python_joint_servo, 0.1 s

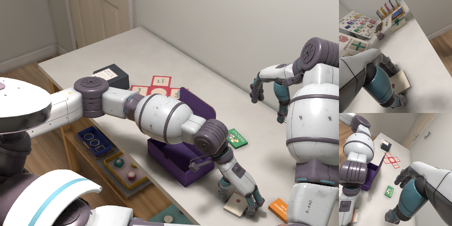R joints 119 68 -50 90 110 -94 -32, 698 -439 330, 0 0 -100, 49 87 0, 84, tips 21 6 154, 30 110 155, 6 110 154. L joints 116 -6 -87 86 76 -56 -2, 572 -433 21, 9 0 -100, 6 100 0, 68, tips 22 -14 153, 30 -103 155, 6 -101 155. Torso joints 298. Base. Camera -191 -644 1034, 65 40 -64, 52 -85 0
right.servo_j([2.082, 1.182, -0.874, 1.571, 1.915, -1.641, -0.561])
right.gripper.move(0.084)
right.move_thumb(0.021, 0.006, 0.154)
right.move_index(0.030, 0.110, 0.155)
right.move_middle(0.006, 0.110, 0.154)
left.servo_j([2.019, -0.110, -1.523, 1.506, 1.332, -0.980, -0.033])
left.gripper.move(0.068)
left.move_thumb(0.022, -0.014, 0.153)
left.move_index(0.030, -0.103, 0.155)
left.move_middle(0.006, -0.101, 0.155)
torso.move(0.298)
base.move(0.000, 0.000, 0.000)

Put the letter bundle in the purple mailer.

right.servo_j([2.081, 1.181, -0.875, 1.568, 1.915, -1.641, -0.562])
right.gripper.move(0.085)
right.move_thumb(0.022, 0.005, 0.154)
left.servo_j([2.013, -0.111, -1.528, 1.501, 1.327, -0.977, -0.036])
left.gripper.move(0.050)
left.move_thumb(0.022, -0.024, 0.153)
left.move_index(0.030, -0.092, 0.155)
left.move_middle(0.006, -0.090, 0.155)
